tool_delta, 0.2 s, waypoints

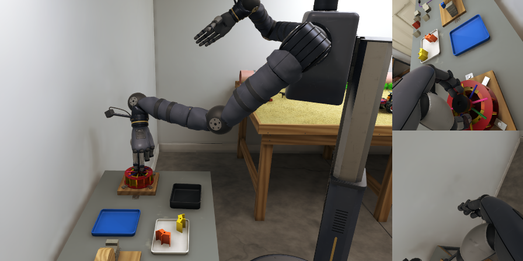R 28 109 1318, -72 47 -51, -36 38 85, 96, tips 15 -12 123, 21 106 124, 4 106 125, -13 107 122, -28 104 102. L -197 533 995, -3 99 12, -24 -12 96, 37, tips 16 -20 124, 24 -72 125, 6 -72 125, -10 -42 58, -22 -41 52. Camera 1468, 1 37 93, 100 -2 0

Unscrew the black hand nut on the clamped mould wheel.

R500500500500500500500 L500500500500500500502t499500500i500499500m500499500r500501507l501502506
